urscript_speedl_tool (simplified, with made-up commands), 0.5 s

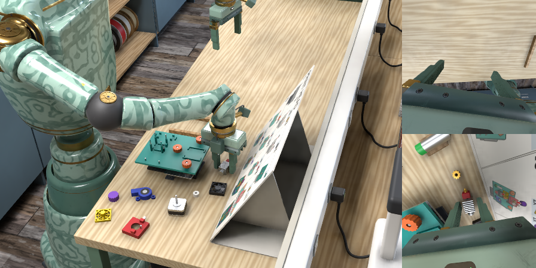R -1 1037 1191, 0 100 0, 87 0 -50, 36. L 26 904 1659, 1 100 0, -60 0 -80, 110. Base. Camera 1055, -4 61 79, 100 6 0

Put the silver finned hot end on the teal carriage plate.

right: speedl(in_tool([-0.001, -0.001, -0.001, 0.00, 0.00, 0.00]), a=5)
right: rq_move(222)
left: speedl(in_tool([0.000, 0.000, 0.000, 0.00, 0.00, 0.00]), a=5)
left: rq_move(0)
set_base([0.000, 0.000, 0.000])
